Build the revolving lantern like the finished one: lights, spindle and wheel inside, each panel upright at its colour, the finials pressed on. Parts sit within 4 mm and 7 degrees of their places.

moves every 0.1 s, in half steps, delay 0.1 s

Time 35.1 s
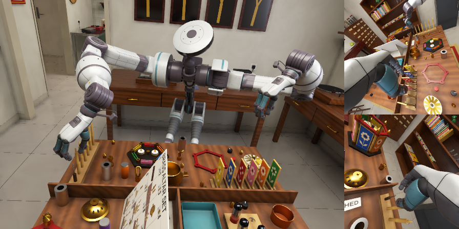C526 R413639426485598514432501426030t521533653i530583654m506584655e403562545 L610593464500600500583500555038t521471653i530413655m505413655e699591550

hold
hold
hold
hold
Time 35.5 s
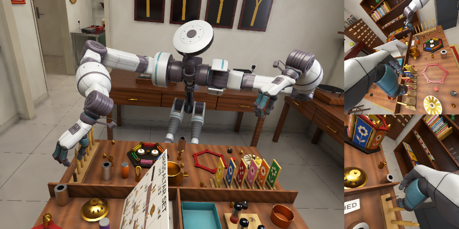C526 R413643426484598514432499427030t521533653i530583654m506584655e402564545 L610593464500600500583500555038t521471653i530413655m505413655e699591550

hold
R500524498
R502548498
R502574500
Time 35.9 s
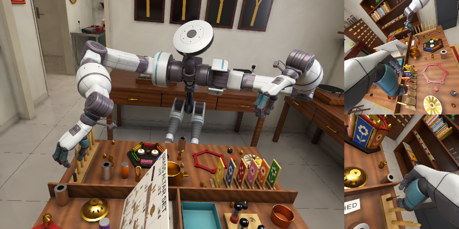C526 R413647426484598514432499427030t521533653i530583654m506584655e402565544 L610593464500600500583500555038t521471653i530413655m505413655e699591550

R500582500
R500574500
R500554500
R500528500
